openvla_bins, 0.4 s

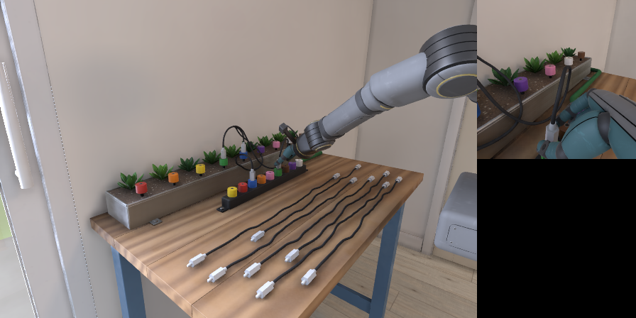R 128 11 899, -61 58 54, 47 -28 84, 9, tips 15 26 104, 13 57 106, 6 38 53. Base. Camera 354, -1 -95 -30

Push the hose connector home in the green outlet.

129 115 125 135 129 125 32 128 127 128 128 128 128 128 128 131 128 128 128
